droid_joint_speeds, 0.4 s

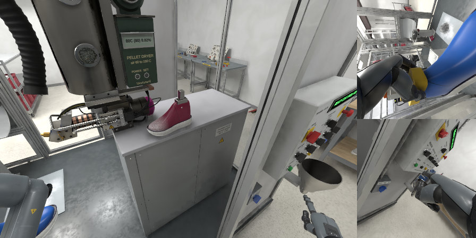R joints -6 65 -35 112 -20 -42 91, 526 -339 122, 34 -7 -94, 92 -19 35, 0, tips 34 82 88, 33 143 96, 6 34 72, -12 29 69. L joints -24 14 39 128 -31 -97 0, 121 640 284, -71 32 -63, -42 -91 1, 52, tips 17 -11 124, 26 -79 125, 6 -79 125, -15 -79 121. Torso joints 850. Base. Head 18 32. Camera 136 31 746, 81 26 -53, 31 -95 0

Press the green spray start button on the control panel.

[0.70, -0.13, -0.25, -0.65, 0.65, 0.16, -0.37, 1.00, 0.000, 0.000, 0.000, 0.000, 0.000, 0.000, 0.000, 0.009, -0.011, -0.001, 0.007, -0.008, -0.11, 0.30, 0.22, 0.00, 0.54, 0.36, -0.50, 0.62, 0.000, 0.000, 0.000, 0.000, 0.000, 0.000, 0.000, 0.000, 0.000, 0.000, 0.000, 0.000, -0.001, 0.000, 0.000, 0.000, 0.00, 0.00]
